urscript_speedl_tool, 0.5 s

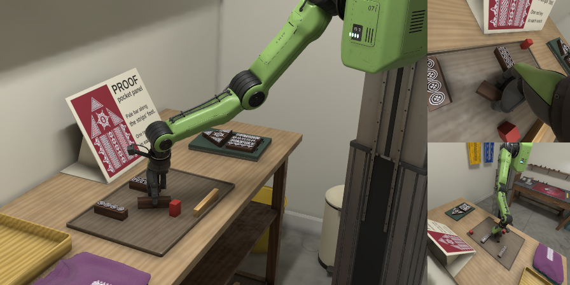R -147 826 1529, 5 95 -30, -15 30 94, 28, tips 15 25 124, 24 68 125, 6 68 126, -10 40 65. Base. Camera 854, 1 39 92, 100 -3 0

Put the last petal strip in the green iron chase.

speedl(in_tool([0.000, -0.008, -0.026, -0.01, 0.01, 0.00]), a=5)
rq_move(223)
set_thumb([0.000, 0.002, 0.000])
set_index([-0.001, -0.002, 0.000])
set_middle([0.000, -0.002, -0.001])
set_ring([0.000, 0.000, -0.008])
set_base([0.000, 0.000, 0.000])
